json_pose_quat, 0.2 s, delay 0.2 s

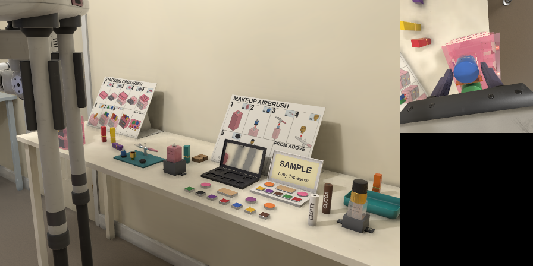R 717 5 960, 0 -1 -100, -73 68 -1, 62. Base. Camera -1147 -452 1364, 96 -8 -27, -8 -100 1
{"arm": {"position": [0.717, 0.005, 0.960], "rotation": [0.004, 0.398, -0.917, 0.005], "gripper": 0.062}, "base": [0.000, 0.000, 0.000]}

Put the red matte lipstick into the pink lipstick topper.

{"arm": {"position": [0.717, 0.005, 0.977]}}
